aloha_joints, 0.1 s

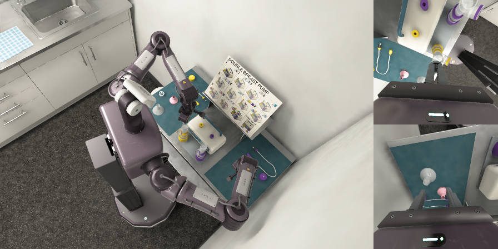R joints 95 56 -118 98 -57 -9 118, 516 -301 172, 20 0 -98, -20 98 -4, 53. L joints 105 32 -112 123 -72 2 -57, 367 101 250, 1 1 -100, -83 -56 -1, 7. Torso joints 926. Base. Camera -14 -451 1553, 26 36 -90, 89 -45 7
[1.835, 0.563, -1.962, 2.152, -1.248, 0.039, -0.999, 0.06, 1.650, 0.982, -2.056, 1.709, -0.990, -0.149, 2.065, 0.48, 0.926, 0.000, 0.000, 0.000]

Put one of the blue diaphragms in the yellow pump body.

[1.822, 0.545, -1.959, 2.148, -1.238, 0.036, -1.013, 0.07, 1.650, 0.980, -2.055, 1.710, -0.991, -0.150, 2.068, 0.48, 0.926, 0.000, 0.000, 0.000]
